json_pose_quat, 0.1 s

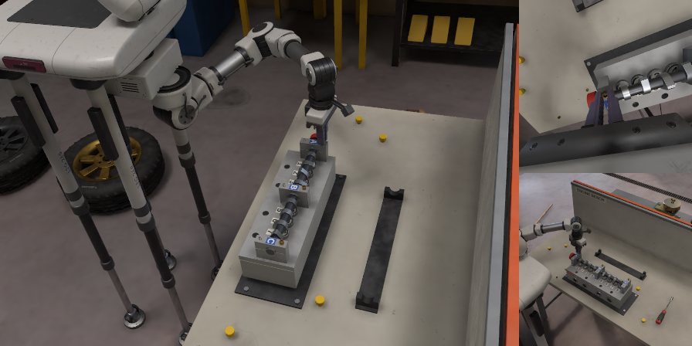R 669 52 1015, -2 0 -100, -12 -99 0, 9. Base. Camera 1005 -1088 1997, -32 66 -68, 93 34 -11
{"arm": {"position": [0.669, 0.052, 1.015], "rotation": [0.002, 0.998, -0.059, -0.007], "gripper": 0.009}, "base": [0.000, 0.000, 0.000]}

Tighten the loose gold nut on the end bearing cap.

{"arm": {"position": [0.672, 0.053, 1.014], "rotation": [0.001, 0.961, -0.278, -0.003], "gripper": 0.019}}
